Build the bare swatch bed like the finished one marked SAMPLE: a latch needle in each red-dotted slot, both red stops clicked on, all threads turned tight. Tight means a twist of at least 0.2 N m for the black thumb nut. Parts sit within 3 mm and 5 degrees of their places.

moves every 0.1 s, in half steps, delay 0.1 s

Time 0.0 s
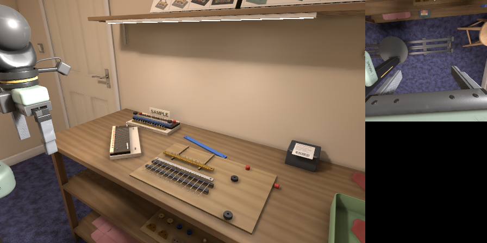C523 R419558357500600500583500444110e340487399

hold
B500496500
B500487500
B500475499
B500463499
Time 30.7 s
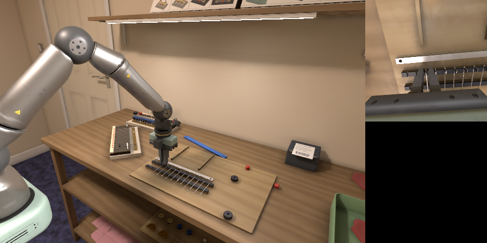C523 R479629449500600500583500444010e424509411

hold
hold
hold
hold
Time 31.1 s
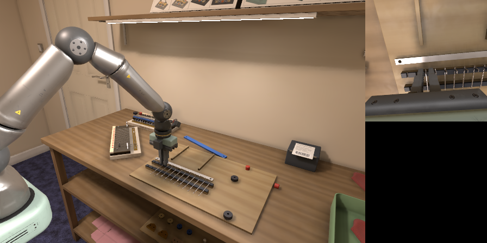C523 R479630448500600500583500444010e424509411

R500500500500500500489
hold
hold
hold
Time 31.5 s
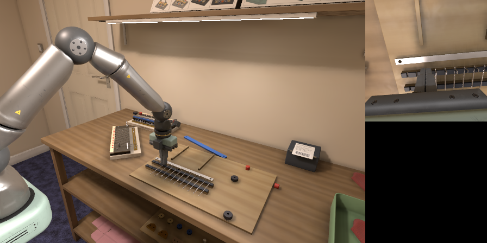C523 R479630448500600500583500444001e424509411

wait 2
R500486500
R498470502500496500500
R486452508500478500500
R472442517500456500500
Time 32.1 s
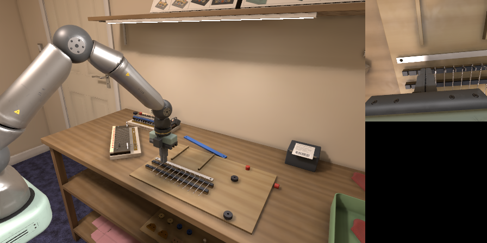C523 R479625449500600500585500447001e422506409

R456444531500434500500
R442456540500418500500
R433470547500414500500
R429480546500414500500
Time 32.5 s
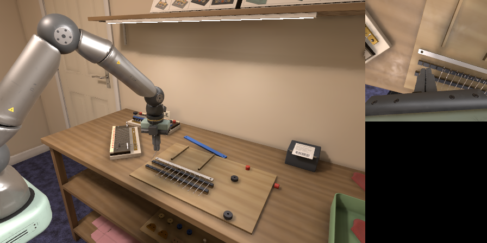C523 R468614456500600500600500497001e415500406

R428488548500414500500
R428490550500414502500
R426492550500414502500
R426494548500414500500
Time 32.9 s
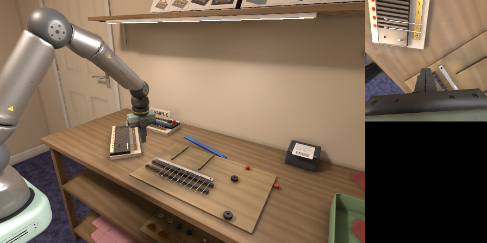C523 R452611466500600500581500559001e412498406

R426492548500414500500
R426492550500414500500
R428496550500414500500
R431500546500418502500
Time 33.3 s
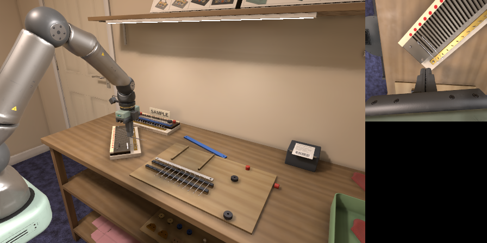C523 R436610477500600500527500596001e410498409

R440504540502428502500
R452508532502444500500
R468512521500466500500
R484512511
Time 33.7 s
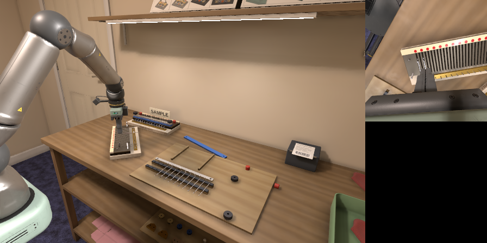C523 R423611485500600500478500598001e411501412

R493508505
hold
R500500500500500500500
hold
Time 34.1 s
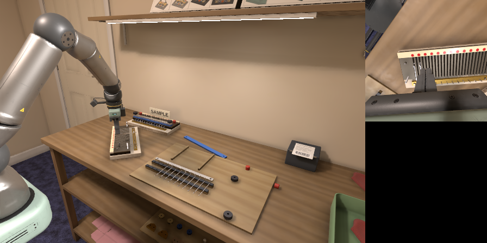C523 R422612486500600500476500597001e411501413

R500502500
R500518500
R500538500
R502550500
R502554500
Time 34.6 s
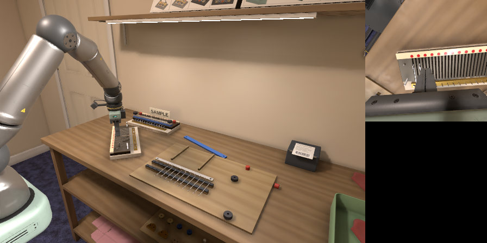C523 R422618486500600500476500597001e413504416

R500542500
R500522500
R500508500
hold
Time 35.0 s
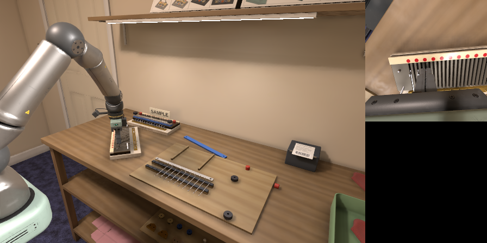C523 R422625486500600500476500597001e415507419

R500500500
hold
R500500500500500500510
hold
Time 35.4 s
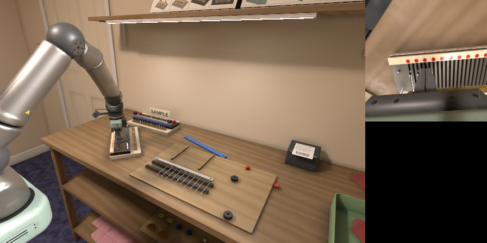C523 R422625486500600500476500597011e415507419

hold
hold
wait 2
R500486500
R502470498500504500500
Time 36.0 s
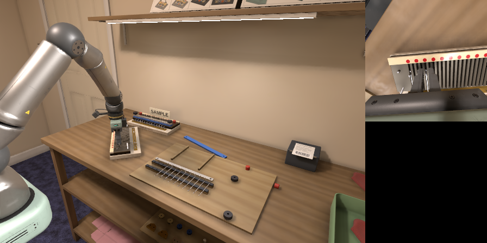C523 R422625486500600500476500597010e415506418

R516452491500522500500
R532442479500544500500
R553450465500566500500
R567468453500582500500
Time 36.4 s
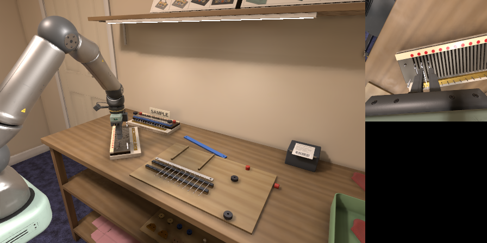C523 R427614483500600500499500600010e411500412

R576484449500588500500
R579496447500586500500
R581504448500586500500
R581508446500588500500
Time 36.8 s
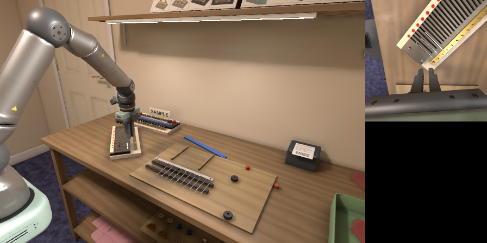C523 R444612472500600500561500579010e411498407

R579508445498586500500
R579508447498586500500
R579508447500586500500
R579510445500586500500
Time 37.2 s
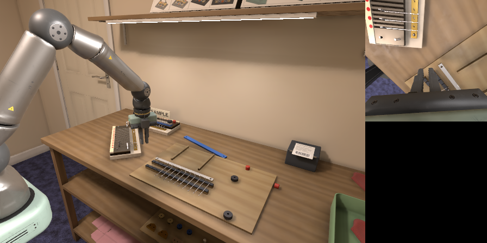C523 R462613460500600500597500524010e415500406

R579518447500586500500
R574526452500584500500
R562536458500572500500
R548544468498556498500
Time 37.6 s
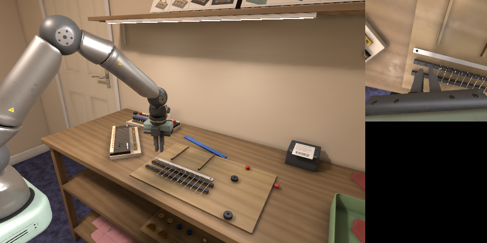C523 R478618449499600500592501461010e421505407

R528546481498530498500
R512544492500508500500
R503534496
R500522500
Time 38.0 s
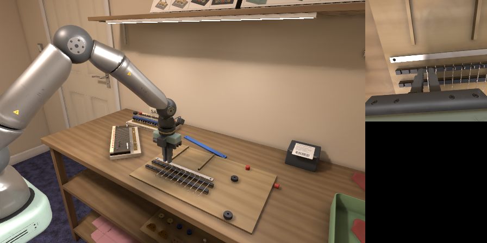C523 R484628445499600500583500444010e426510410

R500508502
hold
R500500500
hold
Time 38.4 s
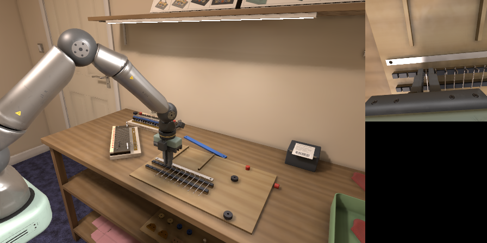C523 R484629445500600500583500444010e426511410

hold
hold
R500500500500500500489
hold
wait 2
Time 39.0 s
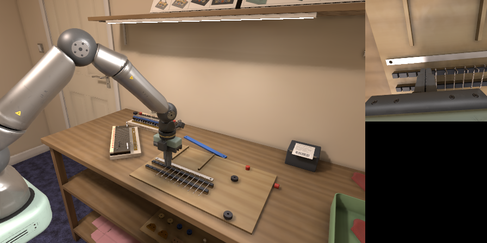C523 R484629445500600500583500444001e426511410

hold
hold
R500488500
R498470502500498500500
R486450510500478500500
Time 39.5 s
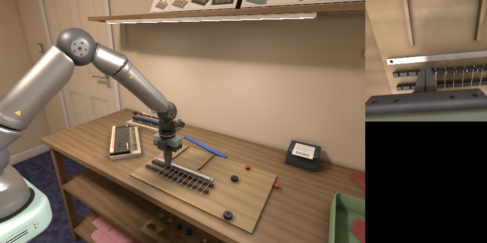C523 R484626446500600500583500445001e425509409

R469438523500454500500
R448444537500434500500
R432458549500420500500
R423472555500412500500
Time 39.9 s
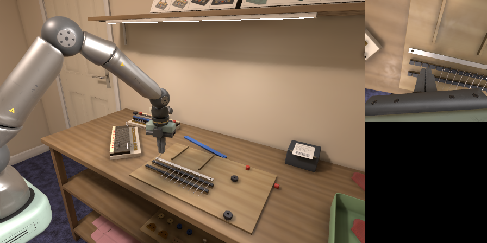C523 R473615453500600500599500489001e418502406

R420482559500412500500
R420488561500412500500
R420492561500412500500
R418492558500412502500
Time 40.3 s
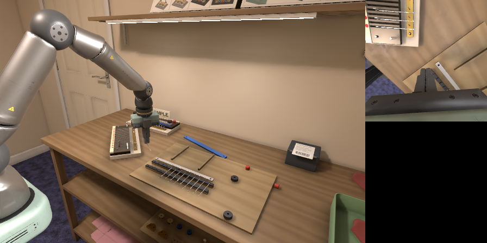C523 R455612466500600500584500554001e413499407

R418492558500414502500
R420492559500414500500e496502509
R418494558500412500500
R423496557500416500500
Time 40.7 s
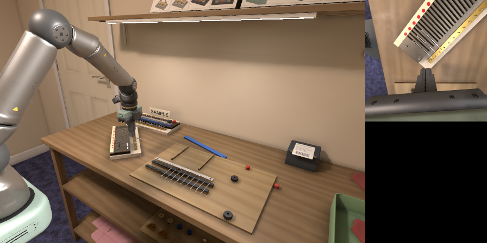C523 R437610479500600500532500595001e411499409

R427498554502420502500
R437504545502432502500
R451508536500448500500
R467510525500470500500
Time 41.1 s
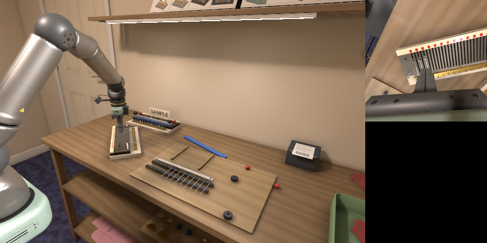C523 R423611489500600500481500598001e412502414

R483512513502488500500
R495508505
R498504502500500500500
hold
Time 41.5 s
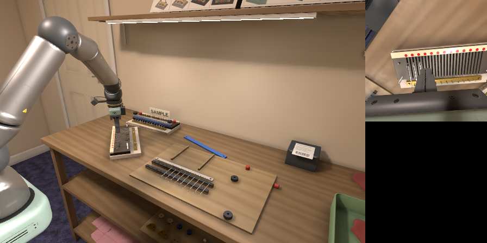C523 R421612490500600500476500597001e412503416

hold
R500518498
R500538498
R498550500
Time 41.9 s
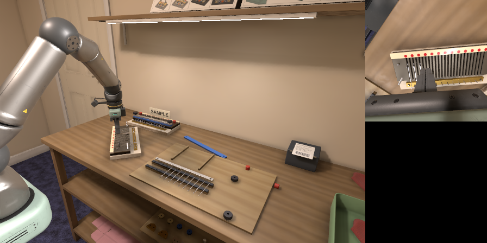C523 R421616490500600500476500597001e413505417

R498552500
R500542500
R500524500
R500510500
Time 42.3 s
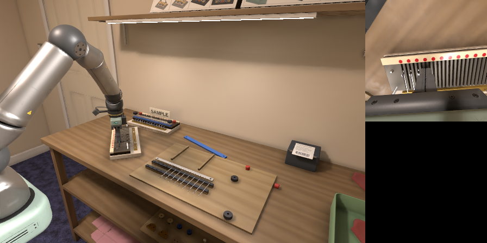C523 R421625490500600500476500597001e415508421

hold
hold
R502500500500500500510
hold
hold
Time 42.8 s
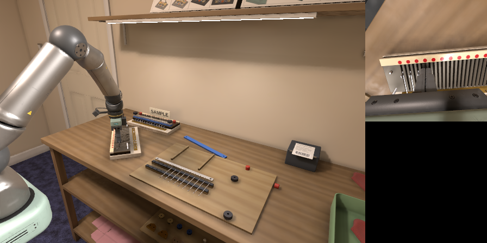C523 R421625490500600500476500597011e415509421

hold
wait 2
R500486500
R503470496500504500500
R517450487500522500500
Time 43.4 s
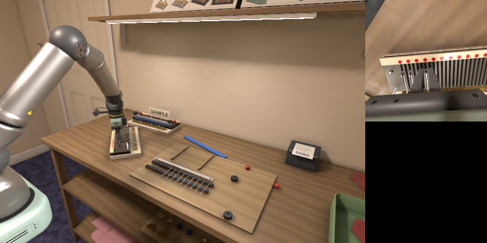C523 R421623490500600500476500597010e414507420

R533440475500544500500
R556450459500566500500
R575468445500582500500
R586486438500588500500
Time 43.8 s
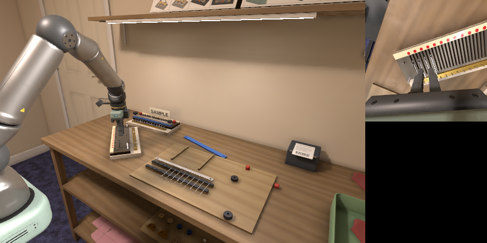C523 R431612483500600500515500599010e411500411

R589498437500588500500
R589506437498588502500
R589508437500588500500
R587508436500588500500
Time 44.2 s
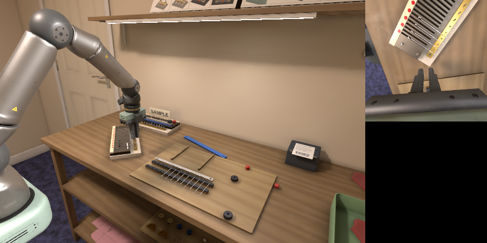C523 R450612470500600500574500567010e413499407

R587508436500588500500
R589508437498588500500
R589510437498588500500
R584516440500586500500
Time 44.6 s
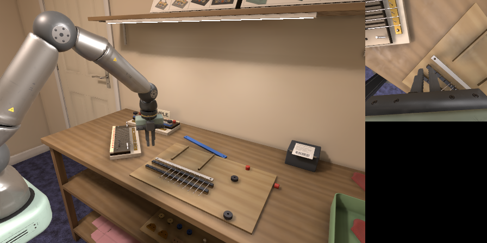C523 R470614456500600500600500506010e418502406

R579524443500580500500
R566536451500568500500
R549544464500554498500
R530546479498530498500
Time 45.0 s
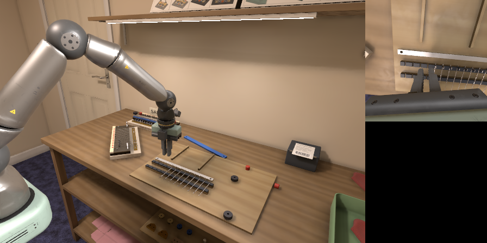C523 R486620444499600500587501451010e425508407

R512544492
R505534497
R500522498
R500510500
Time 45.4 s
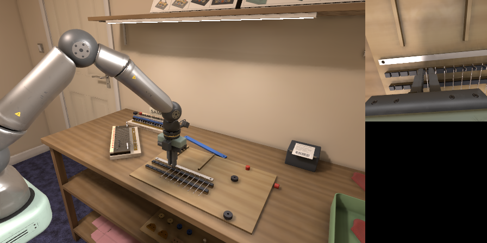C523 R489629442500600500583500444010e429512408

hold
hold
hold
hold
R500500500500500500489
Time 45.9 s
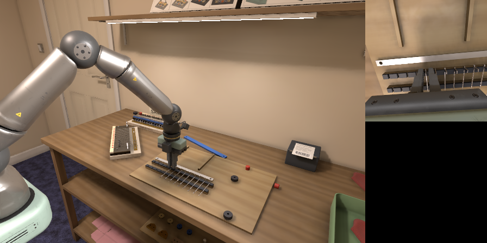C523 R489629442500600500583500444010e429512408

hold
hold
hold
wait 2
R500486500
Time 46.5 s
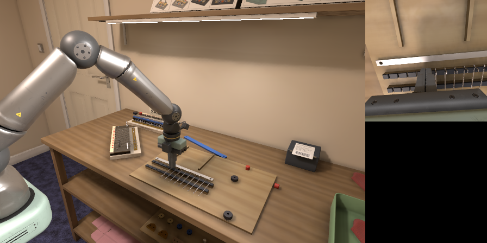C523 R489629442500600500583500444001e429512408

R497470504500496500500
R483448513500478500500
R467438526500456500500
R443444543500434500500
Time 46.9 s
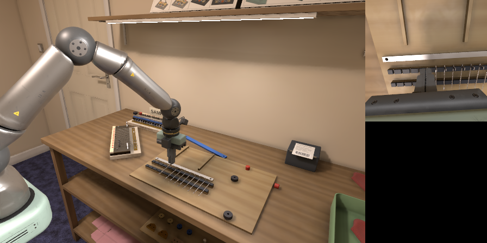C523 R486621444500600500589500454001e424506406

R423460557500418502500
R415474568500410500500
R412484569500410500500
R410490569500412502500
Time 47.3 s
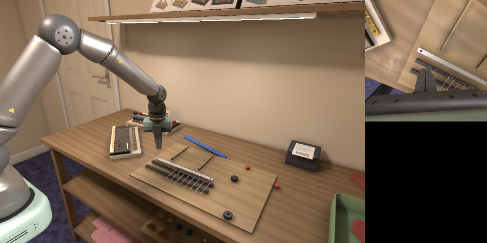C523 R469613457501600500599499515001e416501406

R410490571500412502500
R410492571500410500500
R410492569500410500500
R410492569500412502500
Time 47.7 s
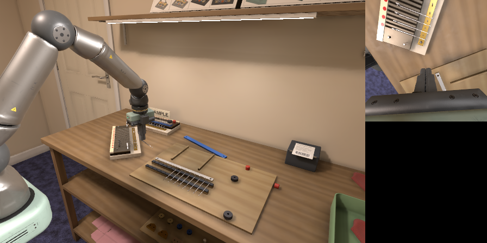C523 R449611472500600500567500574001e412500409

R412494569502412502500
R415496566502416500500
R422498559500424500500
R436504551500436500500
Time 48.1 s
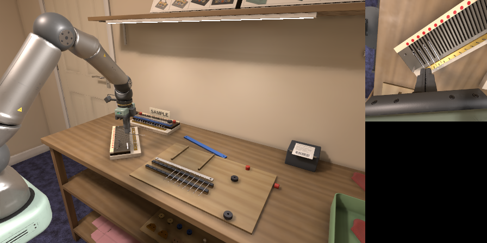C523 R430610487500600500508500600001e411502415

R452510540500450500500
R469512525502472500500
R481512513502490500500
R493508505
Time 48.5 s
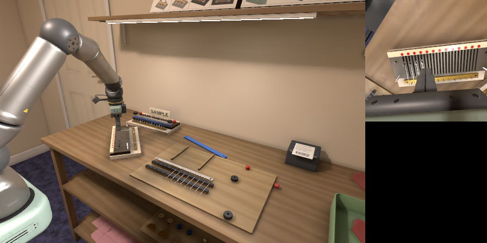C523 R421612494500600500477500597001e412504419

R498504502500500500500
hold
hold
R502516500
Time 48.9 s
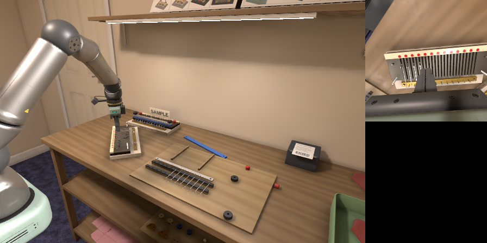C523 R420613495500600500476500597001e412505419

R502536500
R500552500
R498552500
R498540500
